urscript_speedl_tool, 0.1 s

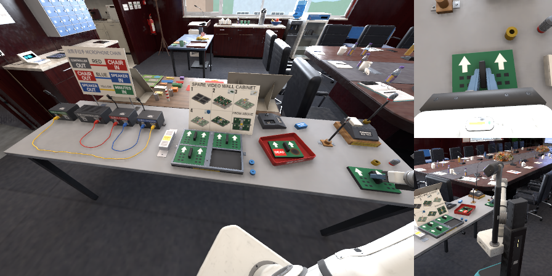R 803 594 326, 8 84 54, 99 0 -14, 14. Base. Camera 1428, 0 71 70, 100 0 0

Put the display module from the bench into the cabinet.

speedl(in_tool([0.033, 0.001, -0.048, 0.00, 0.00, 0.00]), a=5)
rq_move(254)
set_base([0.000, 0.000, 0.00])
